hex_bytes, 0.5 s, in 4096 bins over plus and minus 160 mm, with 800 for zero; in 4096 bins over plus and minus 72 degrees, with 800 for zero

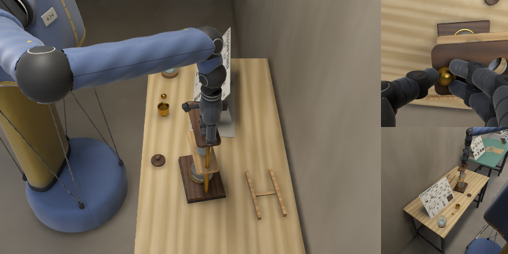R 65 1062 886, 0 100 0, -6 0 100, 13, tips 0 -19 176, 15 15 177, -15 17 178. Base. Camera 1421, 0 75 66, 100 -1 0

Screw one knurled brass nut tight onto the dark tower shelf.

81381180080480CD42FF5800800800800809815800800800800800800
